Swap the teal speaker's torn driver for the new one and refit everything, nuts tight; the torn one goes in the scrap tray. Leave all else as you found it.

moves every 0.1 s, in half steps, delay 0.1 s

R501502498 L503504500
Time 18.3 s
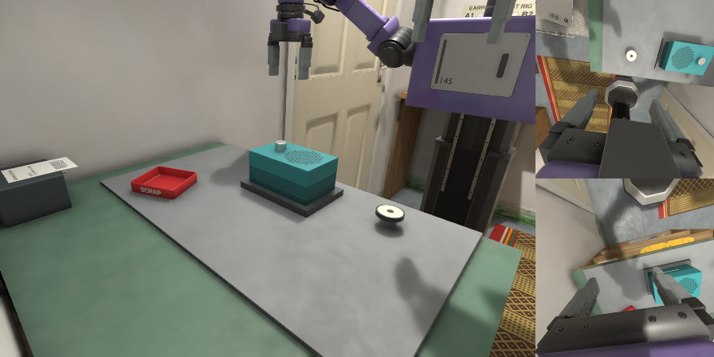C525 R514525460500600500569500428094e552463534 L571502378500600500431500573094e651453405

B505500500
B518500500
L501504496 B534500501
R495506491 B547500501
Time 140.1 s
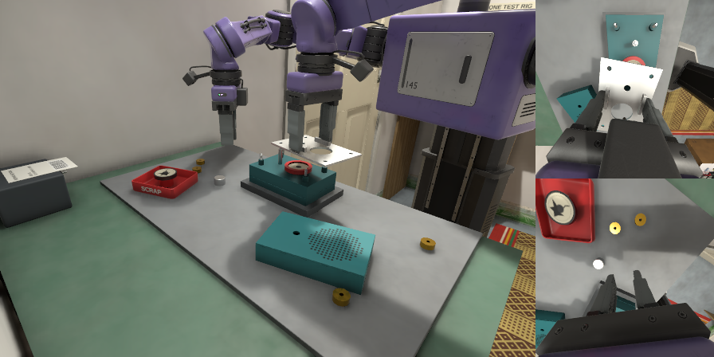C525 R477559430501600501503499600031e511495507 L521548395501600500579500561067e596473355

R419528556499456502500 L458512572500474503500e450522565
R430530549500462500500 L473518547502482501500
R444526537502468501500 L488526521
R463522527500478503500 L499526504
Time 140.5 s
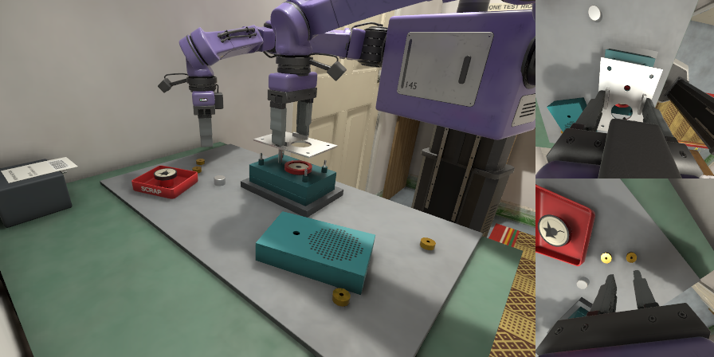C525 R461565441501600500476500597031e511502510 L513551408500600500569500573067e586476369

R479516514500484503500 L504522498
R491510508 L504514498
R500506503 L504508501
hold
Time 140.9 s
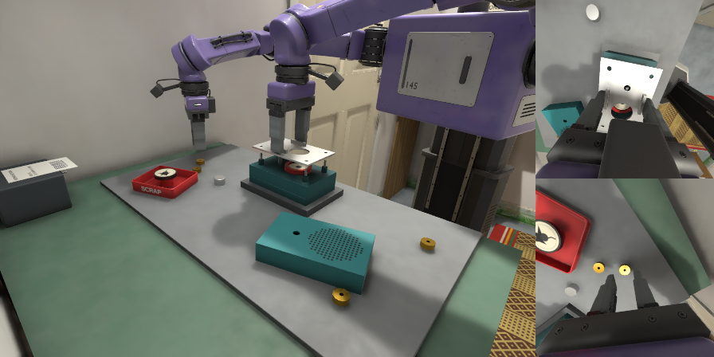C525 R457567443500600500469500595031e511503509 L513554407500600500569500573067e586477369

L503502500
R503500500
hold
hold
hold
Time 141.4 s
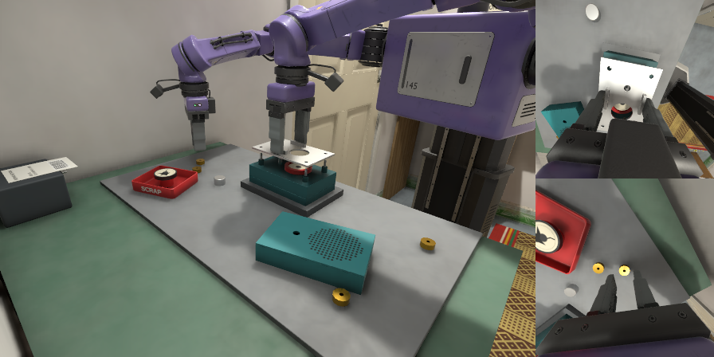C525 R457568443500600500469500595031e511503509 L513555407500600500569500573067e586477369

L504500501500498500500
L506502499
L506510499
L504520498
L503526500
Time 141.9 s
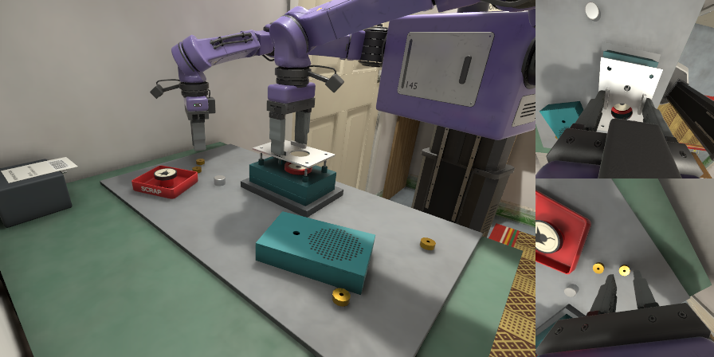C525 R457568443500600500469500595031e511503509 L514556407500600500568500573067e586477369

L503526500
L503522500
L503518500
L503512500
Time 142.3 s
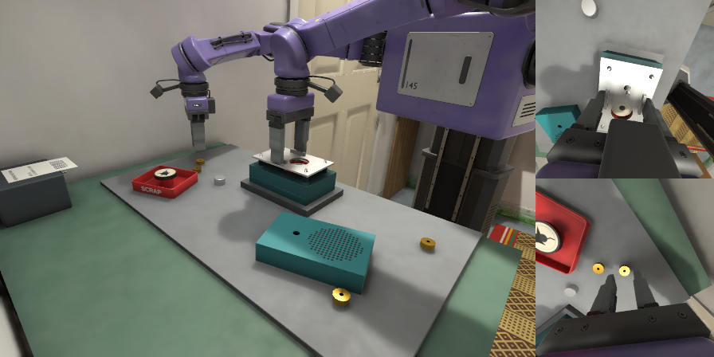C525 R457568443500600500469500595031e511503509 L513560407500600500568500573067e585479369

hold
hold
hold
L504504501500500500513
hold
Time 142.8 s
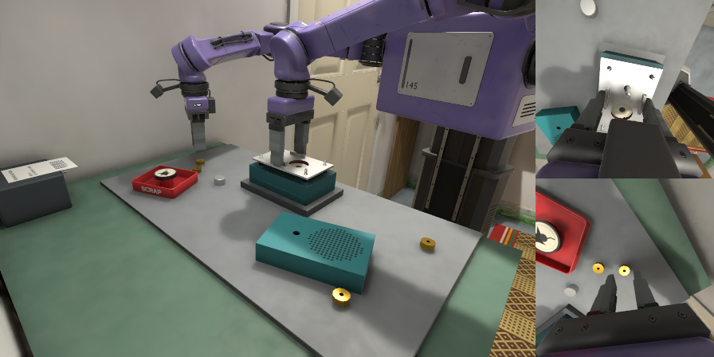C525 R457567443500600500469500595031e511503509 L513561407500600500568500573067e585480369

hold
L503500500
R504500501500482500500 L503492500
R504500501500452500500e499518492 L503476500
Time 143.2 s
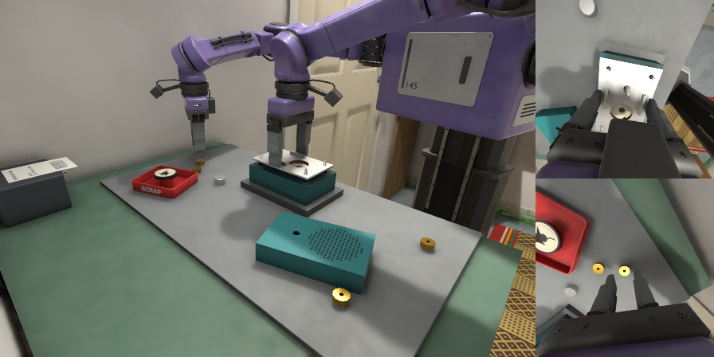C525 R457568443500600500469500595031e511503509 L513561407500600500568500573080e585480369

R504500501500424500500 L504466488500492500500e505494494
R503500502500412500500 L509464469500476500500e512488484
R503500500500410500500 L513472449500462500500e519486477
R503500500500410500500 L514482434500456500500e521486473
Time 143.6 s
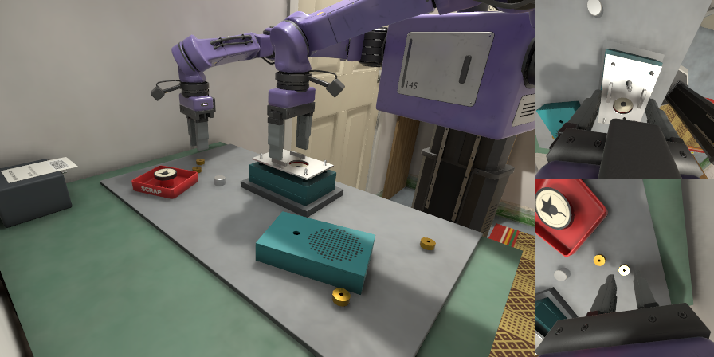C525 R457567443500600500435500576031e510506510 L514556405500600500564500577080e586477367

R504502498500426500500 L515494430500456500460e520492472
R503500500500458500500 L513500429500456500460e520496472
L515504430500456500463e518498474
L513504429500454500500e517498475
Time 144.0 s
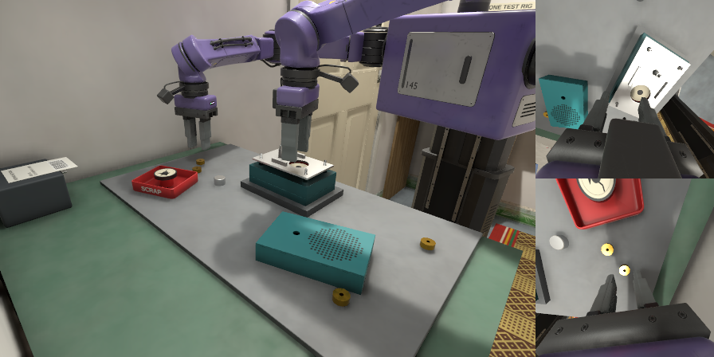C525 R457568443500600500408500538031e510508510 L516554392500600500537500593031e592473361

R504500501 L516506428500454500500e517500475
L516508428500456500500e516502477
L515510430500456500500e515504478
L515510430500456500500e512504482
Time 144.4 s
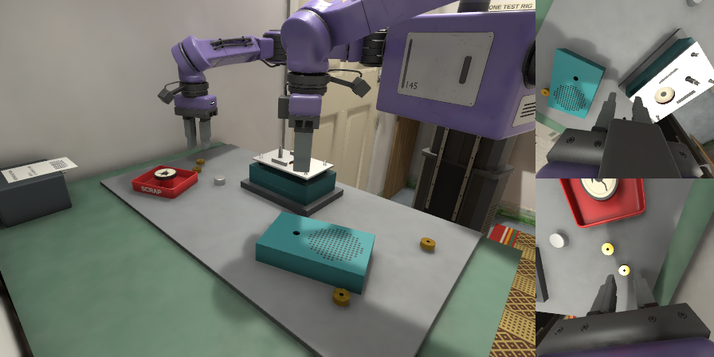C525 R457568443500600500408500538031e510508510 L518555380500600500513500599031e596472357

L515510430500456500500e511506480
L515510430499456502500e509508482
L515512430499454502500
L515514430500454500500
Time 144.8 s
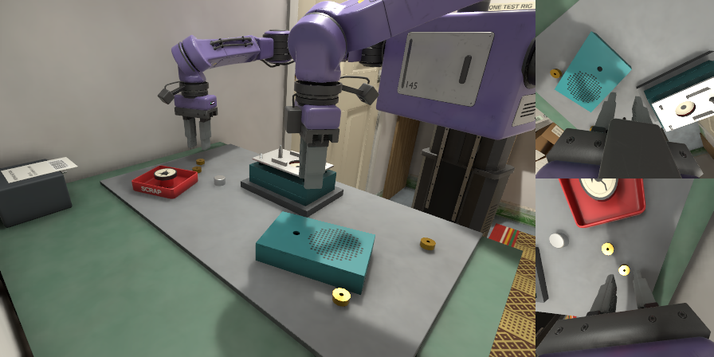C525 R457568443500600500408500539031e510508510 L520557366500600500481500598031e600472352

L513514429500456500500
L515514430500456500500
L515514430498456499500
L515514430500456500500
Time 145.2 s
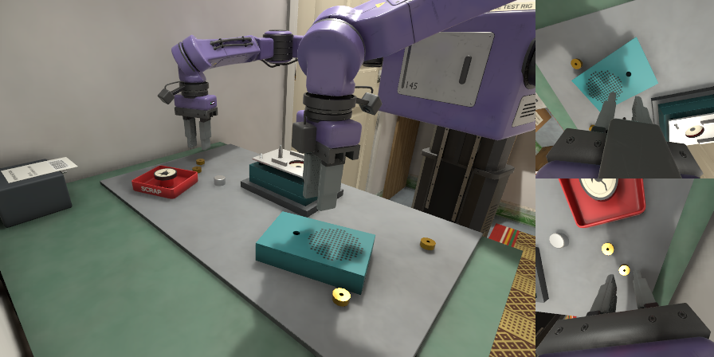C525 R457568443500600500408500539031e510508510 L522559354500600500457500590031e602472350

L515516430500456500500e500522484
L515518430499456502500e499524482
L515520433500456500500
L515520433500456500500
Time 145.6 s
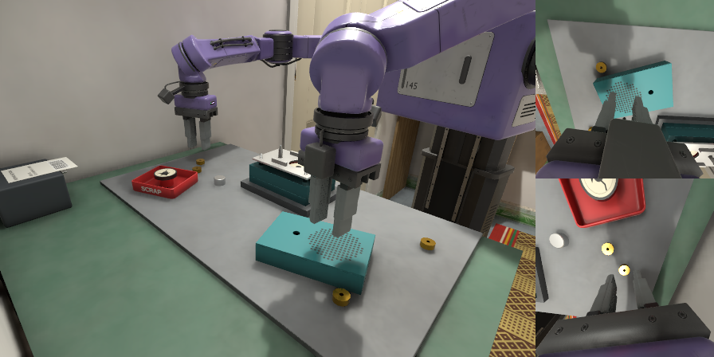C525 R457568443500600500408500539031e510508510 L524562342500600500434500575031e603474348

L513520439500458500500
L511520448497462500500
L510518459497472500500
L507516475500482500500
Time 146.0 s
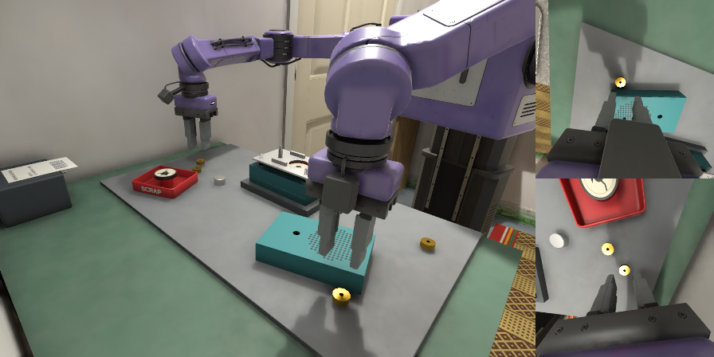C525 R457568443500600500408500539031e510508510 L526565330500600500416500555031e604476346

L506512487500490500500
hold
L503502500499498502500
hold
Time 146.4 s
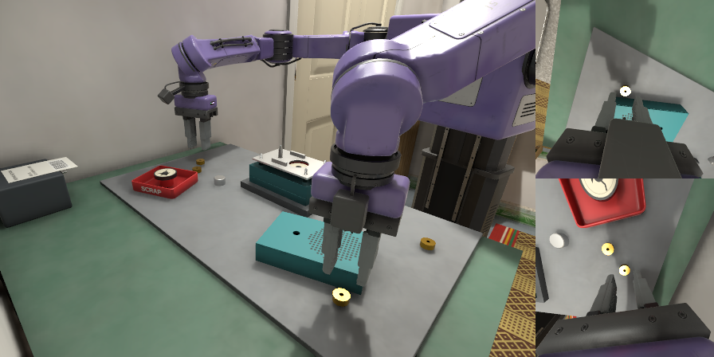C525 R457568443500600500408500539031e510508510 L527567326500600500412500547031e603478345

hold
hold
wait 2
R503522500499504502500 L503518502500488500500
R504542498499506502500 L503536502501478498500
